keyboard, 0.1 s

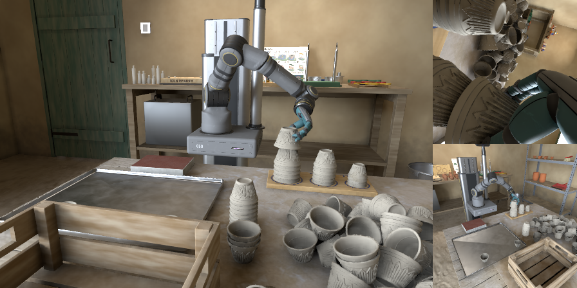R 240 213 940, -76 54 -36, 42 -1 -91, 63, tips 13 -2 105, 17 76 107, 3 70 105. Base. Camera 379, 0 25 97, 100 0 0

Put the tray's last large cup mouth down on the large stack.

> f9 x15
